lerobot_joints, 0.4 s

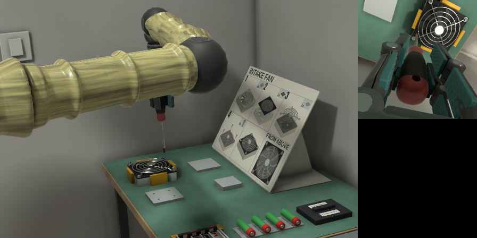R joints 89 6 95 76 -93 -94 -11, 792 197 221, 0 1 -100, -99 17 0, 31. Torso joints 677. Base. Camera -108 -1119 631, 57 78 -28, 80 -60 -6
{"j1.pos": 88.6, "j2.pos": 6.1, "j3.pos": 95.4, "j4.pos": 76.0, "j5.pos": -92.7, "j6.pos": -94.3, "j7.pos": -10.6, "grip.pos": 28, "t1.pos": 676.9, "forward.pos": 0.0, "left.pos": 0.0, "turn_left.pos": 0.0}

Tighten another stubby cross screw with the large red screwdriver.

{"j1.pos": 88.7, "j2.pos": 9.3, "j3.pos": 94.9, "j4.pos": 79.3, "j5.pos": -91.9, "j6.pos": -94.1, "j7.pos": -57.7, "grip.pos": 0, "t1.pos": 678.5, "forward.pos": 0.0, "left.pos": 0.0, "turn_left.pos": 0.0}
